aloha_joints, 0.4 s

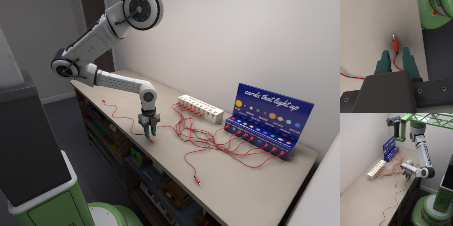R joints 46 -66 -24 134 -23 -72 68, 360 58 43, 0 0 -100, -99 11 0, 25. Torso joints 586. Base. Camera -31 -548 576, 57 66 -50, 76 -65 0
[0.803, -1.144, -0.420, 2.341, -0.397, -1.258, 1.187, 0.27, 0.586, 0.000, 0.000, 0.000]

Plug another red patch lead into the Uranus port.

[0.827, -1.129, -0.418, 2.239, -0.461, -1.156, 1.225, 0.27, 0.586, 0.000, 0.000, 0.000]
